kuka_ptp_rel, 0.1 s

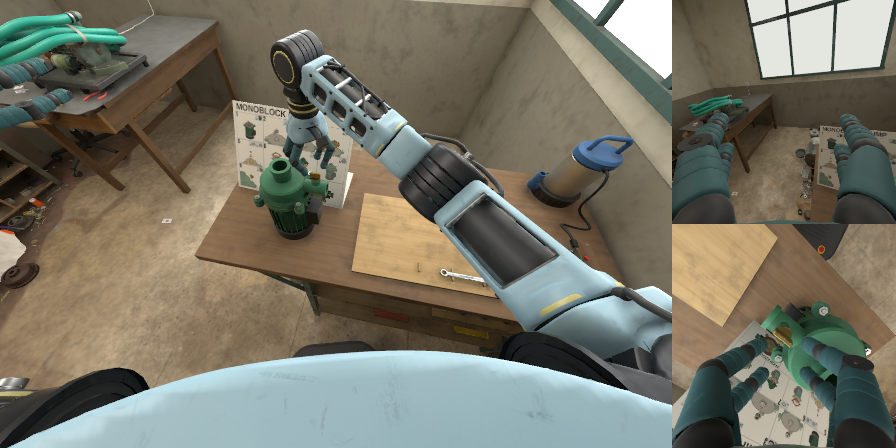R joints 75 -8 -52 51 52 -109 -66, 552 25 285, 0 0 -100, -40 92 0, 34, tips 19 -25 131, 19 25 131, -19 26 131, -19 -25 131. L joints -7 47 47 137 -128 60 -83, 477 426 527, 100 4 -7, 3 -99 -14, 112, tips 19 66 131, 19 -66 131, -19 -66 131, -19 66 131. Torso joints 768. Base. Camera 123 -3 674, 53 -4 -84, -8 -100 0

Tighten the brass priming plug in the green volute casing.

R: PTP_REL {A1 -0.43, A2 0.08, A3 -0.17, A4 0.07, A5 -0.16, A6 0.37, A7 -0.04}
R: GRIP(19.5)
R: SET_thumb({thumb_x 0.0, thumb_y 4.0, thumb_z -1.0})
R: SET_index({index_x 0.0, index_y -6.0, index_z -2.0})
R: SET_middle({middle_x 0.0, middle_y -6.0, middle_z -1.0})
R: SET_ring({ring_x 0.0, ring_y 6.0, ring_z -1.0})
